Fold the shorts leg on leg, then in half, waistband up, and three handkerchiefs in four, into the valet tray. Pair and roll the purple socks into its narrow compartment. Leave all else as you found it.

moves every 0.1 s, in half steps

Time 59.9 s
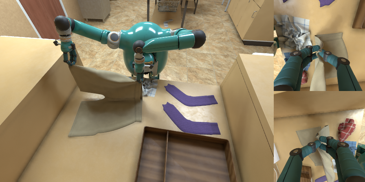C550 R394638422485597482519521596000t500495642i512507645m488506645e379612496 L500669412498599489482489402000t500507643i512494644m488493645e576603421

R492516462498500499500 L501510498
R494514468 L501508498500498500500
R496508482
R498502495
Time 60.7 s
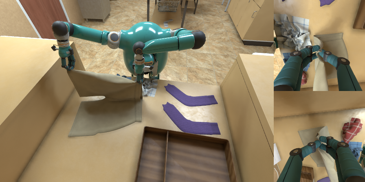C550 R393641415485597481519522596000t500495642i512507645m488506645e377615490 L500671412498599489483489402000t500507643i512494644m488493645e576604421

hold
hold
hold
hold
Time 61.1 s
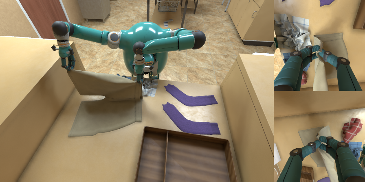C550 R393641415485597481519522596000t500495642i512507645m488506645e377615490 L500671412498599489483489402000t500507643i512494644m488493645e576604421

hold
hold
hold
hold
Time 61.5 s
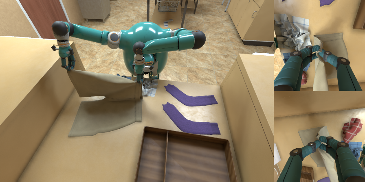C550 R393641415485597481519522596000t500495642i512507645m488506645e377615490 L500671412498599489483489402000t500507643i512494644m488493645e576604421

hold
hold
hold
hold
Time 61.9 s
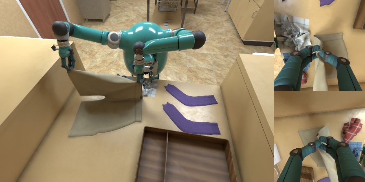C550 R393641415485597481519522596000t500495642i512507645m488506645e377615490 L500671412498599489483489402000t500507643i512494644m488493645e576604421

hold
hold
hold
hold
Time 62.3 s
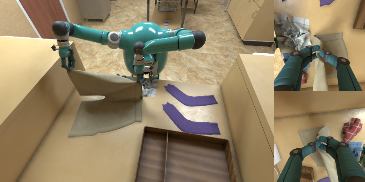C550 R393641415485597481519522596000t500495642i512507645m488506645e377615490 L500671412498599489483489402000t500507643i512494644m488493645e576604421

hold
hold
hold
hold
